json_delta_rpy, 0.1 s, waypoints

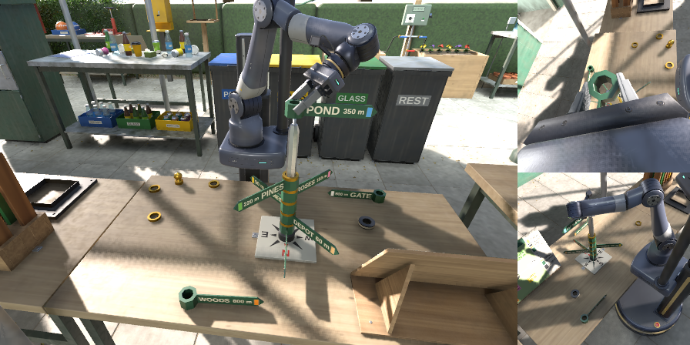R 450 203 484, 30 -71 -64, -92 -39 0, 48. Base. Camera 1167 200 729, -84 -11 -54, -13 99 0

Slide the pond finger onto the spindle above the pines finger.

{"arm": {"position": {"x": -0.8, "y": 1.8, "z": -27.8}, "grip": 0.32}, "base": {"forward": -0.3, "left": 0.6, "turn_left": 0.0}}
